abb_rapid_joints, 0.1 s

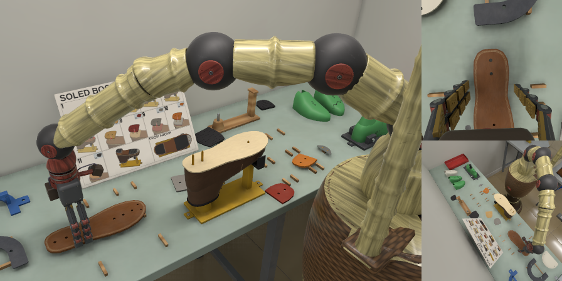R joints -48 60 21 46 0 53 -38, 551 584 39, 0 -1 -100, 100 -7 0, 96. Torso joints 299. Base. Camera -251 759 835, 66 -50 -56, -60 -80 2
MoveAbsJ [-48.2,59.8,21.2,45.9,-0.1,53.1,-37.5], vmax, fine, tool0;
g_MoveTo 96.2;
Set_torso [299.1];
Set_base [0.0,0.0,0.0];

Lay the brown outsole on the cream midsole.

MoveAbsJ [-48.3,60.4,21.5,45.7,-0.1,52.0,-37.5], vmax, fine, tool0;
Set_base [0.1,0.0,0.0];
